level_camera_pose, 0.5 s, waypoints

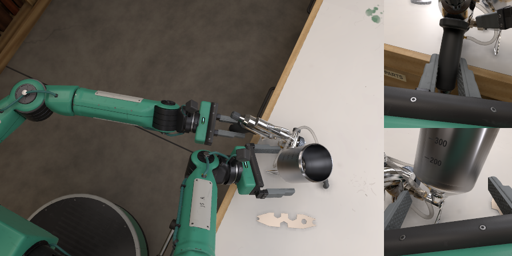R 147 944 207, 93 36 6, 17 -28 -94, 110. L 55 997 335, 98 12 -16, -17 9 -98, 25. Camera 1926, -8 94 32, 100 8 0
R537736302593536506517472406110 L514749334598512484483509402025

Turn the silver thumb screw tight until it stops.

R539734301593535504515471405110 L514749334598512484483510402000
